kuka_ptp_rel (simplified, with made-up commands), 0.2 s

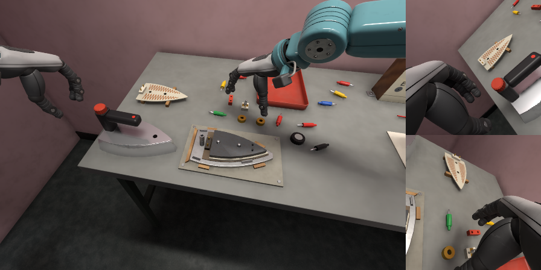R joints 130 46 -119 108 83 -42 33, 586 -160 878, 0 0 -100, 83 55 0, 96, tips 15 -12 123, 24 105 124, 6 105 125. L joints 101 63 -68 118 75 -76 34, 546 244 937, 0 0 -100, -94 35 0, 38, tips 15 -20 125, 24 -73 126, 7 -74 126. Torso joints 159. Base. Camera 213 -8 1205, 63 -7 -77, -10 -99 0

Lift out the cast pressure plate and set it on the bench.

R: PTP_REL {A1 1.65, A2 -0.66, A3 -1.65, A4 3.28, A5 -5.15, A6 -1.06, A7 9.89}
R: GRIP(90.6)
R: SET_thumb({thumb_x -0.2, thumb_y 8.3, thumb_z 1.0})
R: SET_index({index_x -0.3, index_y -8.5, index_z 1.2})
R: SET_middle({middle_x 0.2, middle_y -9.7, middle_z 0.4})
L: PTP_REL {A1 -0.17, A2 0.07, A3 -0.07, A4 0.04, A5 -0.09, A6 0.16, A7 -0.01}
SET_torso({t1 1.0})
